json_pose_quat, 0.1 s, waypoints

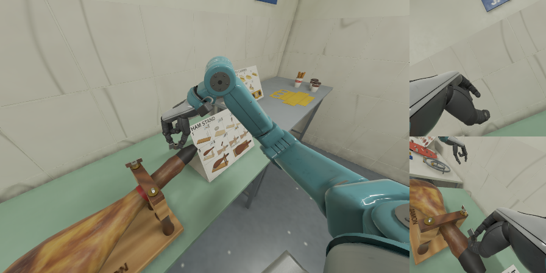R 466 -119 348, -8 13 -99, 75 66 2, 4, tips 16 33 124, 17 59 125, 6 45 62. L 567 379 387, 62 -12 -77, -75 -36 -55, 22, tips 15 -21 124, 15 -73 126, 7 -44 74. Base. Head -28 37. Camera 145 -41 616, 70 -38 -60, -48 -88 0
{"right": {"position": [0.466, -0.119, 0.348], "rotation": [0.063, -0.412, -0.908, -0.040], "gripper": 0.004, "thumb": [0.016, 0.033, 0.124], "index": [0.017, 0.059, 0.125], "middle": [0.006, 0.045, 0.062]}, "left": {"position": [0.567, 0.379, 0.387], "rotation": [0.141, -0.764, 0.550, -0.307], "gripper": 0.022, "thumb": [0.015, -0.021, 0.124], "index": [0.015, -0.073, 0.126], "middle": [0.007, -0.044, 0.074]}, "base": [0.000, 0.000, 0.000], "head": [-0.497, 0.650]}

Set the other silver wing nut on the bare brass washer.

{"right": {"position": [0.451, -0.100, 0.344], "rotation": [0.051, -0.370, -0.927, -0.032], "gripper": 0.000, "thumb": [0.018, 0.046, 0.120], "index": [0.018, 0.046, 0.120], "middle": [0.006, 0.045, 0.063]}, "left": {"rotation": [0.142, -0.764, 0.552, -0.303], "gripper": 0.021, "thumb": [0.016, -0.021, 0.124], "index": [0.014, -0.073, 0.126], "middle": [0.006, -0.044, 0.074]}, "base": [0.001, -0.001, 0.001]}
